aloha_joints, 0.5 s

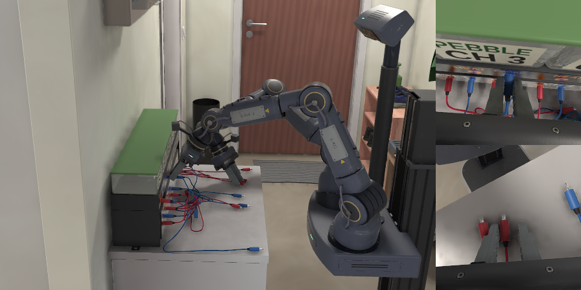R joints 25 50 47 83 -27 93 -122, 424 -150 16, -52 25 -82, 44 90 0, 25. L joints -46 41 -41 77 -2 41 14, 635 91 141, 56 0 -83, 0 -100 -1, 11. Torso joints 346. Base. Camera 471 1699 858, 1 -93 -36, -100 -2 1
[-0.800, 0.712, -0.718, 1.349, -0.041, 0.709, 0.244, 0.10, 0.443, 0.878, 0.823, 1.452, -0.465, 1.620, -2.131, 0.22, 0.346, 0.000, 0.000, 0.000]

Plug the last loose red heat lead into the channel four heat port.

[-0.815, 0.700, -0.726, 1.378, -0.049, 0.680, 0.253, 0.00, 0.445, 0.879, 0.822, 1.454, -0.466, 1.616, -2.133, 0.00, 0.346, 0.000, 0.000, 0.000]
